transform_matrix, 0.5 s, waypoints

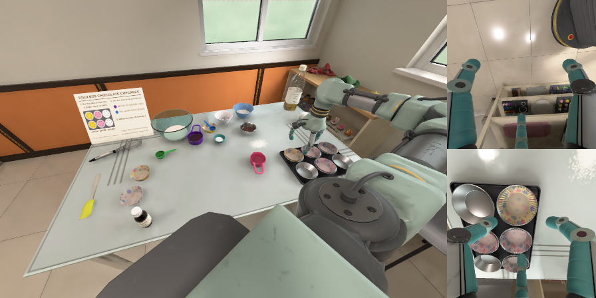R 238 -657 86, 0 0 -100, 61 -80 0, 92, tips 0 -54 147, 47 27 147, -46 27 147. L 67 622 141, 0 0 -100, -1 -100 0, 142, tips 0 82 147, 71 -41 147, -71 -41 147. Base. Head -40 45. Camera 83 -53 549, 54 -46 -70, -64 -77 0
right matrix: 0.796 0.605 0.000 0.238 0.605 -0.796 -0.005 -0.657 -0.003 0.004 -1.000 0.086; gripper: 0.092; thumb: 0.000 -0.054 0.147; index: 0.047 0.027 0.147; middle: -0.046 0.027 0.147
left matrix: 1.000 -0.007 0.001 0.067 -0.007 -1.000 0.003 0.622 0.001 -0.003 -1.000 0.141; gripper: 0.142; thumb: 0.000 0.082 0.147; index: 0.071 -0.041 0.147; middle: -0.071 -0.041 0.147
base: 0.000 0.000 0.000
head: -0.698 0.781

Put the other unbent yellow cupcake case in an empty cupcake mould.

right matrix: 0.562 0.827 -0.002 0.340 0.827 -0.562 -0.002 -0.482 -0.003 -0.001 -1.000 0.087
left matrix: 1.000 -0.007 0.002 0.067 -0.007 -1.000 0.003 0.622 0.002 -0.003 -1.000 0.140
head: -0.697 0.780
